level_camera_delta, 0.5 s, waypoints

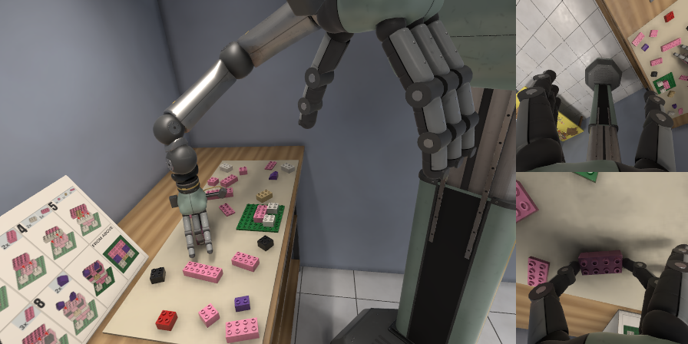R -227 525 669, 0 100 1, 20 1 -98, 63, tips 0 -43 145, 23 100 131, 0 38 147, -23 103 129. L 91 103 263, 0 100 0, -61 0 79, 126, tips 0 76 145, 23 -74 147, 0 -74 147, -23 -74 147. Base. Camera 555, -5 46 88, 99 11 0

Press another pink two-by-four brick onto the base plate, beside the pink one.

R501500500500500500482t500508499i500494505m500485497r500491507 L500500500 B500500500
